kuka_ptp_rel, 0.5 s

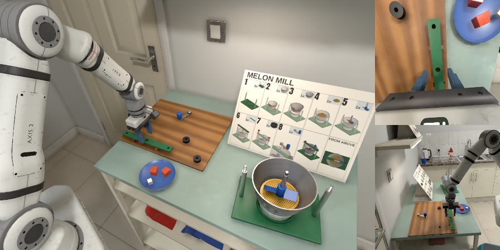R joints -27 32 114 0 34 97, 490 220 55, 0 0 -100, -94 -35 0, 50. Torso joints 525. Base. Camera 224 -432 693, 45 60 -66, 75 -66 -8

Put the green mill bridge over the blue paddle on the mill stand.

PTP_REL {A1 0.17, A2 2.36, A3 0.06, A4 0.55, A5 -2.44, A6 -0.64}
GRIP(11.8)
